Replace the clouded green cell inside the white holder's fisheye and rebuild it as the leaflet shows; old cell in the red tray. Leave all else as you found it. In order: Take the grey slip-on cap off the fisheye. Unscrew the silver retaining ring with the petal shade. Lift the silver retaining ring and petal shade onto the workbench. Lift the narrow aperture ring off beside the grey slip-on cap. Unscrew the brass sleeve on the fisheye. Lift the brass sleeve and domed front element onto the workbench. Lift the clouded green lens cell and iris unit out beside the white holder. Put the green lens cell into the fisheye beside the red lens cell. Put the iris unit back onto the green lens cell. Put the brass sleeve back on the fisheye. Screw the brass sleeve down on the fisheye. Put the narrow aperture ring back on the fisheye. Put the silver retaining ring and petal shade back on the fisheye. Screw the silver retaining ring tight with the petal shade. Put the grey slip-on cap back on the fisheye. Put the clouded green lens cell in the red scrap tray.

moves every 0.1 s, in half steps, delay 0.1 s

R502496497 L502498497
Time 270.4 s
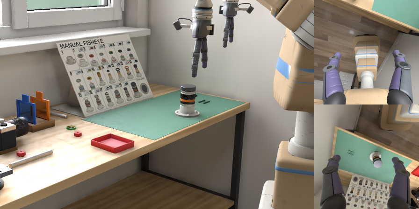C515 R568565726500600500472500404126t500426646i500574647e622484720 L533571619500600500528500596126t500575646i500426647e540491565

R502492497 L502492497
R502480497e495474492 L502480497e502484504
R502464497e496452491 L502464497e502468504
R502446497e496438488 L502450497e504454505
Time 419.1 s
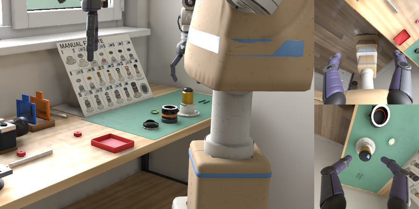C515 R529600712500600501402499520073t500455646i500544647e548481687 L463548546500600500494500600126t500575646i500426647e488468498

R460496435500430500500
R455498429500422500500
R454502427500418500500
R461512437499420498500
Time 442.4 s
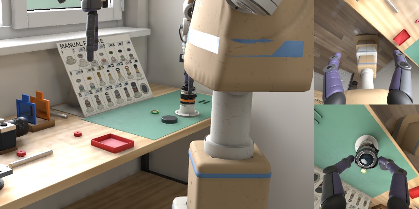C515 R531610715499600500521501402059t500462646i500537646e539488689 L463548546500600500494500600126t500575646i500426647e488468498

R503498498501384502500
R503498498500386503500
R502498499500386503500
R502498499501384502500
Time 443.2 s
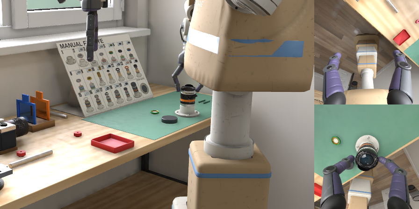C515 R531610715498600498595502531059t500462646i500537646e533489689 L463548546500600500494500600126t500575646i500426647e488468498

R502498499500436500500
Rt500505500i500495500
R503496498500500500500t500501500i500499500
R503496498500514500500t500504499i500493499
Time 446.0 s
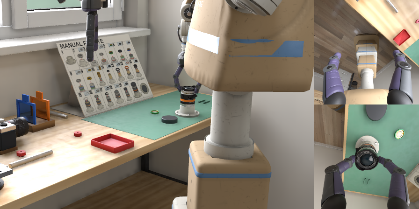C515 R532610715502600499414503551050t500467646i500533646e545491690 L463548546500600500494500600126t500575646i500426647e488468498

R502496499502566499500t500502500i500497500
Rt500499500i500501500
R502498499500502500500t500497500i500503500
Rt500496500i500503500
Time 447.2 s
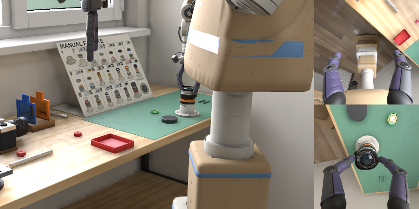C515 R532610716501600499430501571059t500462646i500537647e547492689 L463548546500600500494500600126t500575646i500426647e488468498

R500498497501384502500
R502496499500384500500
R502496499500384500500
R502496499500386500500
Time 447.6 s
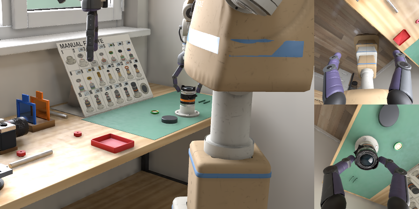C515 R531610716500600500400500496059t500462646i500537647e544490689 L463548546500600500494500600126t500575646i500426647e488468498

R503498498500386500500
R503498498500386500500
R500498497500386500500
R502496496500386500500
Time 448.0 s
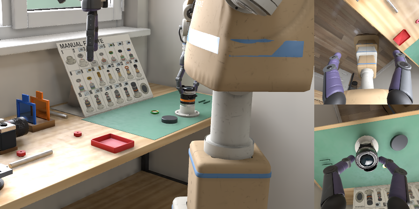C515 R532611716500600500434500425059t500462646i500537647e541489689 L463548546500600500494500600126t500575646i500426647e488468498

R503496498500382500500
R502496499501382502500
R502498499501386502500
R502498499500386500500
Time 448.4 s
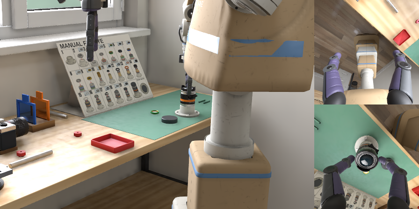C515 R531611716500600500511500401059t500462646i500537647e537489689 L463548546500600500494500600126t500575646i500426647e488468498

R503496498500382500500
R502496499500382500500
R502496499500384500500
R502498499500384500500
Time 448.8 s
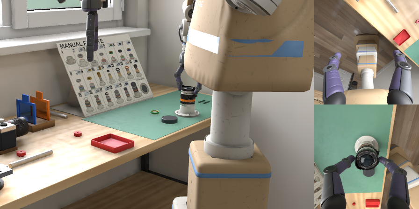C515 R531611716501600500581499441059t500462646i500537647e534489689 L463548546500600500494500600126t500575646i500426647e488468498

R503496498501384502500
R503496498501384502500
R502496499500384500500
R502498499500384500500
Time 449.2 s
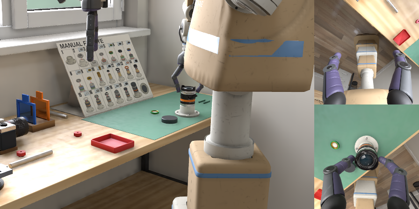C515 R531611716500600500598500520059t500462646i500537647e531489689 L463548546500600500494500600126t500575646i500426647e488468498

R500498497500394500500t500505500i500495500
R502496496500436500500
Rt500505500i500495500
Rt500502500i500498500
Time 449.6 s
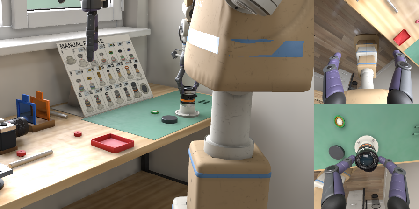C515 R531611715501600500570499572053t500465646i500535647e528489688 L463548546500600500494500600126t500575646i500426647e488468498

R502496499500514500500t500505499i500493499
R502496499500554500500t500508498i500487497
R502496499501592502500t500509498i500486497
R503496498501610502500t500510498i500485497
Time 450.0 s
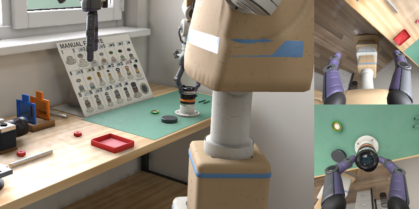C515 R531611716501600500585500552051t500467646i500534646e529489689 L463548546500600500494500600126t500575646i500426647e488468498

R503496498500614500500
R503496498500614500500
R503496498500618500500
R502496499500618500500
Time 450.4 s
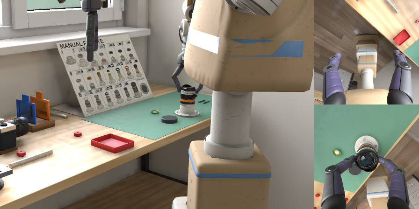C515 R531611716500600500597500475050t500467646i500533646e532489689 L463548546500600500494500600126t500575646i500426647e488468498

R502496499500618500500
R503496498500614500500
R503496498500614500500
R502496499500614500500
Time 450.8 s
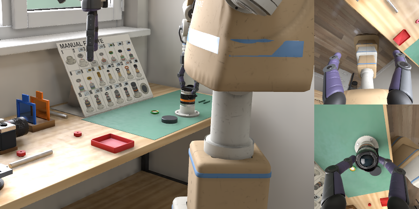C515 R532611716500600500547500412050t500467646i500533646e535489689 L463548546500600500494500600126t500575646i500426647e488468498

R502496499500618500500
R500496497501616502500
R502496499500618500500
R502496499500614500500
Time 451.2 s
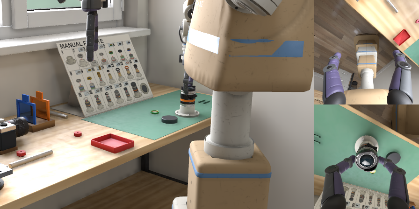C515 R531611716500600500466500406050t500467646i500533646e538489689 L463548546500600500494500600126t500575646i500426647e488468498

R502496499500616500500
R502496499502614499500
R502496499500616500500
R502496499500614500500
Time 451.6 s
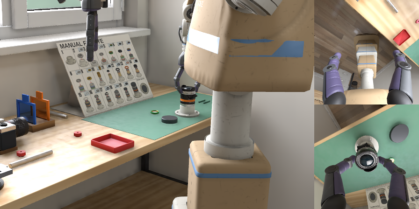C515 R531611716501600500408501461050t500467646i500533646e541489689 L463548546500600500494500600126t500575646i500426647e488468498

R502496499500616500500
R502496499500616500500
R502496499500616500500
R503496498500616500500
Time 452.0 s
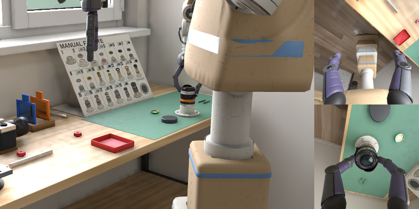C515 R531611716500600500409501542050t500467646i500533646e543490689 L463548546500600500494500600126t500575646i500426647e488468498

R503496498500604500500t500507499i500490499
R503496498501564502500t500502500i500497500
Rt500499500i500501500
Rt500497500i500503500
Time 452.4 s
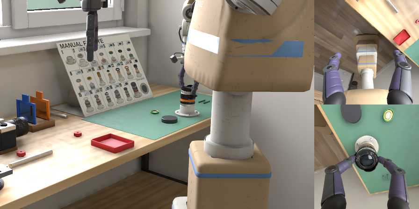C515 R531611715500600500448500585052t500466646i500534647e546491689 L463548546500600500494500600126t500575646i500426647e488468498

Rt500496500i500504500
hold
hold
R500498497500490500500
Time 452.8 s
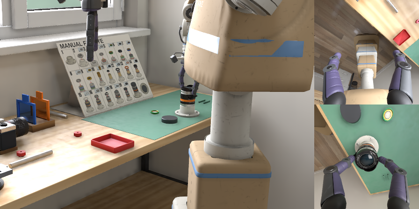C515 R532611716500600500448500585059t500462646i500538647e546491689 L463548546500600500494500600126t500575646i500426647e488468498

R500498497500450500500
R502496499500410500500
R503496498500390500500
R502496499500386500500
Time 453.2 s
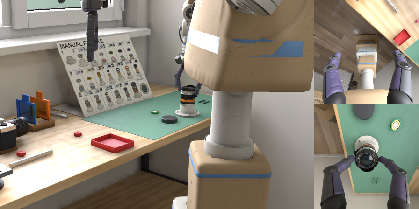C515 R531611716500600500417500556060t500462646i500538647e545491689 L463548546500600500494500600126t500575646i500426647e488468498

R502498496500384500500
R502498496500388500500
R500496497500386500500
R502496499501386502500
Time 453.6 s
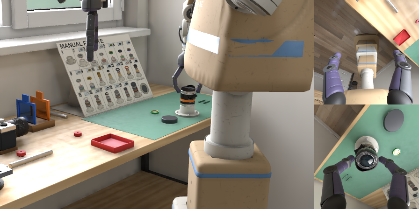C515 R532611715500600500402500478060t500462646i500538647e541490689 L463548546500600500494500600126t500575646i500426647e488468498

R503496498501386502500
R503498498500386500500
R502498499502388499500
R502496499500388500500
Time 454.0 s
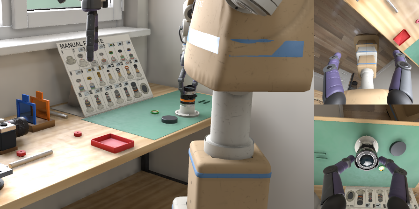C515 R531611715500600500449500414060t500462646i500538647e538489689 L463548546500600500494500600126t500575646i500426647e488468498

R503496498500384500500
R502496499501388502500
R500498497501386502500
R503496498500384500500
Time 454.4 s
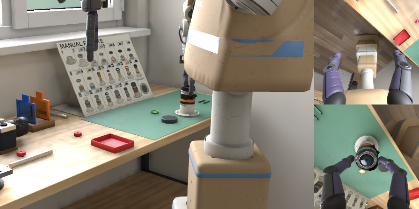C515 R531611716500600500528500404060t500462646i500538647e536489689 L463548546500600500494500600126t500575646i500426647e488468498

R503496498500386500500
R502496499500388500500
R502498499500386500500
R502496499501386502500
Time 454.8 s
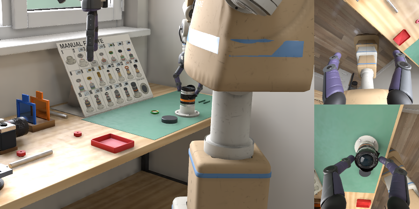C515 R531611715500600500589500455060t500462646i500538647e533489689 L463548546500600500494500600126t500575646i500426647e488468498

R502496499501386502500
R503496498500386500500
R503498498500386500500
R502498499500384500500
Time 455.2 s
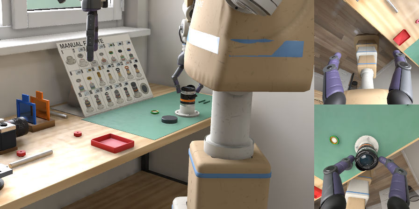C515 R531611715500600500594500534060t500462646i500538647e529489689 L463548546500600500494500600126t500575646i500426647e488468498

R502496499500386500500
R500496497500398500500t500505500i500495500
R502496496500438500500
R503496498500478500500t500505500i500495500
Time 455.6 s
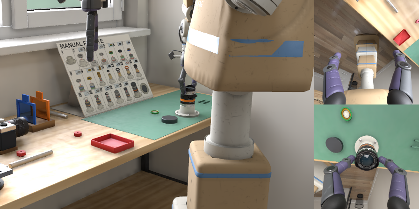C515 R531611715501600500545500589056t500464646i500536647e526490688 L463548546500600500494500600126t500575646i500426647e488468498

Rt500501500i500499500
R502496499501512502500t500504499i500493499
R502496499501552502500t500508498i500488498
R503496498500590500500t500510498i500486497
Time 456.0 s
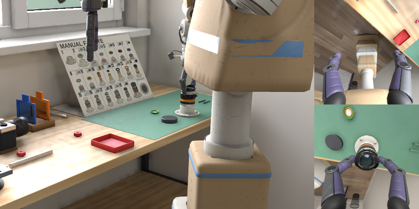C515 R531611715500600500548500588052t500466646i500534647e526490688 L463548546500600500494500600126t500575646i500426647e488468498

R503496498500610500500
R503496498500614500500t500510498i500485497
R503496498500616500500
R503496498500612500500
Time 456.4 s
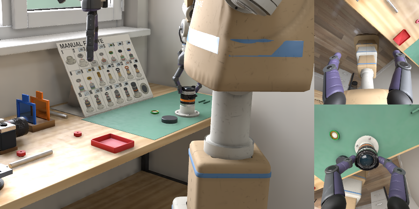C515 R531611716500600500596500529050t500467646i500533647e529489689 L463548546500600500494500600126t500575646i500426647e488468498

R502496496500612500500
R502496496500614500500
R502496496500612500500
R502496496500614500500
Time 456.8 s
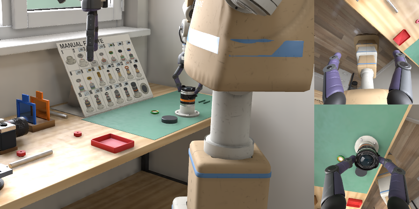C515 R531611716500600500587500450050t500467646i500533647e532489689 L463548546500600500494500600126t500575646i500426647e488468498

R502496499500612500500
R500496497500614500500
R500496497500614500500
R502496499500612500500
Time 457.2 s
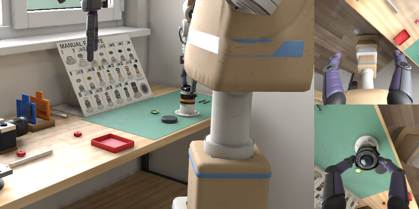C515 R532611716500600500524500403050t500467646i500533647e535489689 L463548546500600500494500600126t500575646i500426647e488468498

R502496499500614500500
R502496499500614500500
R502496499501614502500
R502496499501612502500
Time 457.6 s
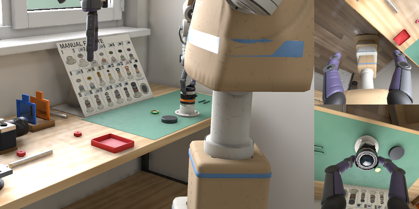C515 R532611716500600500445500416050t500467646i500533647e538489689 L463548546500600500494500600126t500575646i500426647e488468498

R502496499500612500500
R502496499500602500500
R502496499500566500500
R502496499500524500500
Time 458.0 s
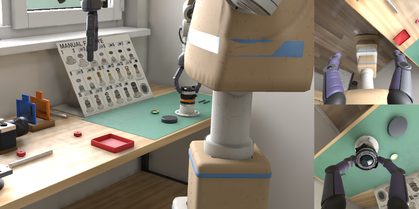C515 R532611715500600500403500475050t500467646i500533647e540490689 L463548546500600500494500600126t500575646i500426647e488468498

hold
hold
R503496498500504500500t500513497i500483496
R503496498500512500500t500520495i500472492
R502496496501534502500t500523493i500467489
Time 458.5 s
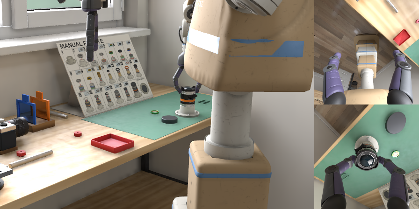C515 R532611715500600500402500481050t500467646i500533647e541490689 L463548546500600500494500600126t500575646i500426647e488468498

R502496496501558502500t500524493
R502496496500570500500t500523493
R502496496498568501500t500522494i500469490
R503496498500544500500
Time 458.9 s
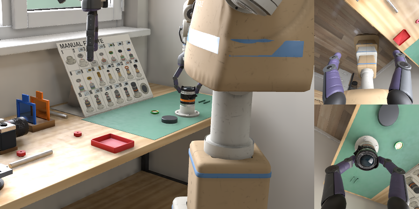C515 R532611715500600501401500516049t500468646i500533647e542490689 L463548546500600500494500600126t500575646i500426647e488468498

Rt500520494i500470490
Ri500470491
Ri500471491
Rt500520495
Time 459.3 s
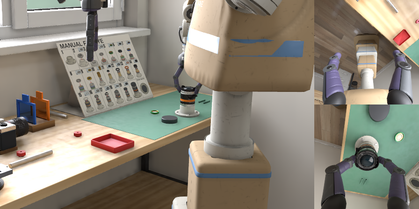C515 R532611715500600501406500534049t500468646i500533647e543490689 L463548546500600500494500600126t500575646i500426647e488468498

hold
R502496496
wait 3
R503496498498524501500
R503496498498546501500
R502496499500556500500
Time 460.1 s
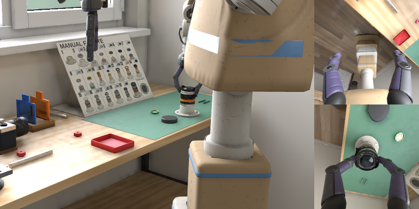C515 R532611715500600500408500539049t500468646i500533647e543490689 L463548546500600500494500600126t500575646i500426647e488468498

R503496500502552499500
R504496499500536500500t500518495i500472492
hold
hold
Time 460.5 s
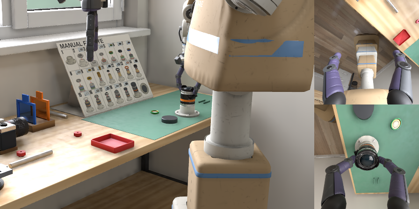C515 R532611715500600500426500567049t500468646i500533647e544490689 L463548546500600500494500600126t500575646i500426647e488468498

hold
Rt500510498i500485497
R503494498t500499500i500499500
R502488499502498499500t500498500i500502500
R502480499503492500500t500496500i500503500
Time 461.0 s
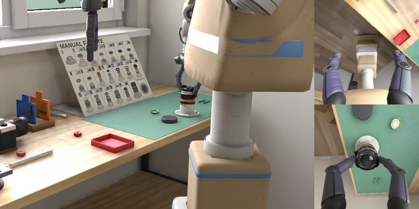C515 R532611715500600500426500567052t500467646i500535647e544490689 L463548546500600500494500600126t500575646i500426647e488468498

R502464499501482502500t500490500i500508500
R502452496500472500500
R499450493500468500500i500505500
R493456488500466500500i500501500
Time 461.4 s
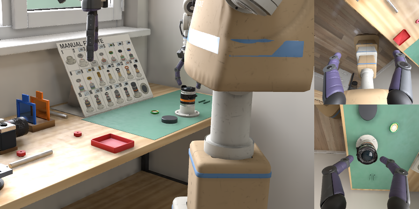C515 R532604715500600501417500555068t500458646i500542647e545485688 L463548546500600500494500600126t500575646i500426647e488468498

R486470475498464501500
R478484462498462501500
R467492444500456500500
R457494432500448500500
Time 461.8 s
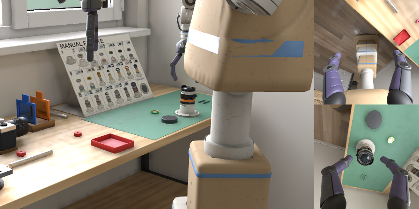C515 R528599709499600501405499531070t500457646i500543647e546479686 L463548546500600500494500600126t500575646i500426647e488468498

R455498429500444500500
R456504430500444500500
R462516438499444498500
R470528452499446498500
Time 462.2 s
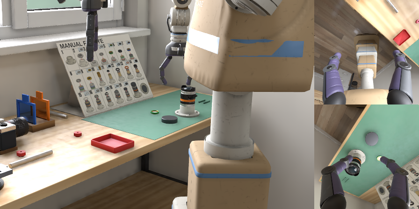C515 R518599695500600501400500492070t500457646i500543647e543478686 L463548546500600500494500600126t500575646i500426647e488468498

R481546466498446501500
R490558480500446500500
R496572488500444500500
R501578494501444502500
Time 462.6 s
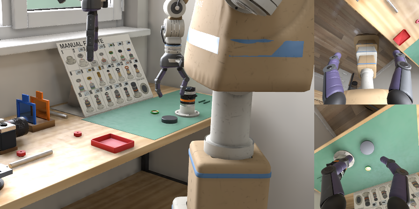C515 R514610690500600500411500454070t500457646i500543647e538486689 L463548546500600500494500600126t500575646i500426647e488468498

R503572498501452502500
R502554499501462502500
R502534499500474500500
R503520498500484500500
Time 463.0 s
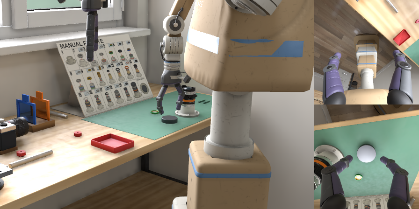C515 R514624689500600500430499428070t500457646i500543647e534500691 L463548546500600500494500600126t500575646i500426647e488468498

R502508499
hold
hold
hold
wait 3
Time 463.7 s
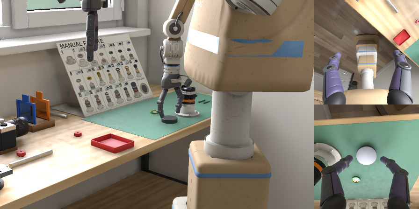C515 R514627689500600499433499425070t500457646i500543647e534503691 L463548546500600500494500600126t500575646i500426647e488468498

hold
R502502499
R500506500
R502514499
R502520499
R502520499
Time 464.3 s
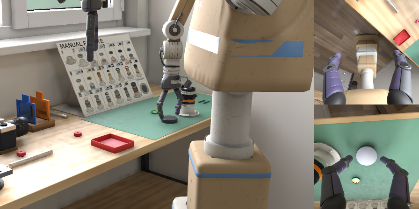C515 R514628690500600499433499425070t500457646i500543647e533505691 L463548546500600500494500600126t500575646i500426647e488468498

R502512499
hold
R502498499503500500500
Rt500506500i500494500
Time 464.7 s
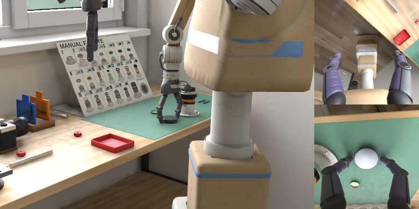C515 R514632690500600499433499425070t500457646i500543647e533508691 L463548546500600500494500600126t500575646i500426647e488468498

Rt500502500i500497500
Rt500510499i500486498
Rt500505500i500495500
Rt500505500i500495500
